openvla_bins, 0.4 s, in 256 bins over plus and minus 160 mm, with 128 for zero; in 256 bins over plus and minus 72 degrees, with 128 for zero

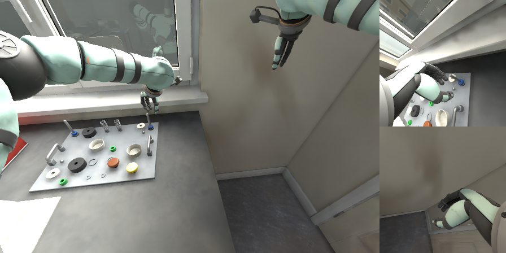R 274 -195 458, 2 74 67, 69 -50 53, 26, tips 13 20 105, 20 59 106, 5 58 105. L -151 -67 589, 3 74 67, 80 39 -46, 26, tips 12 -20 104, 20 -58 105, 5 -58 105. Base. Head 6 30. Camera 488, -2 -75 -67

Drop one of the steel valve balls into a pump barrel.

128 128 128 128 128 128 83 128 128 128 128 128 128 128 128 128 92 148 149 127 114 116 82 128 128 128 128 128 128 128 128 128 128 128 128 128 128
